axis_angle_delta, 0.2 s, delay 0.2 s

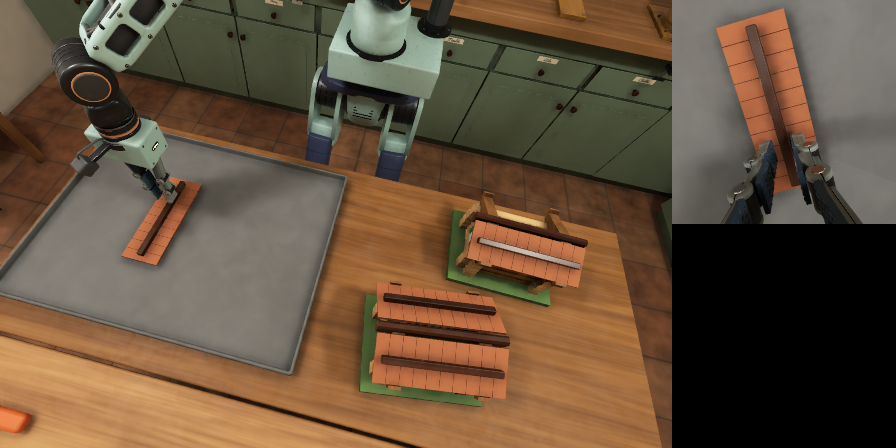R 521 -351 71, 0 0 -100, -1 -100 0, 19. Base. Camera 840 53 671, -49 -5 -87, -23 97 8

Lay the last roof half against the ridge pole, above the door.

position: 0.2 0.1 -2.7; rotation: 0.58 -0.82 0.03 0.2
